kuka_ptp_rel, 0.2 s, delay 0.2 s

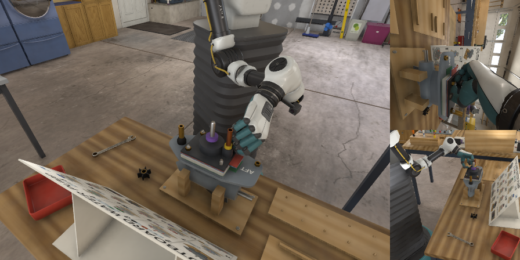R joints 17 -6 84 -58 -79 10, 467 -344 199, -31 -65 -70, 90 -43 0, 3, tips 17 33 107, 18 60 108, 6 43 74, -10 40 66, -21 39 60. Torso joints 450. Base. Camera 797 -609 562, -71 35 -61, 44 90 1

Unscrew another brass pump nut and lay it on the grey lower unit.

PTP_REL {A1 -6.06, A2 0.84, A3 9.10, A4 6.73, A5 9.37, A6 -12.12}
GRIP(0.0)
SET_thumb({thumb_x 0.9, thumb_y 5.4, thumb_z -2.9})
SET_index({index_x 1.1, index_y -2.2, index_z -3.4})
SET_ring({ring_x 0.1, ring_y 0.9, ring_z -1.2})
SET_little({little_x -0.3, little_y 1.1, little_z -1.0})
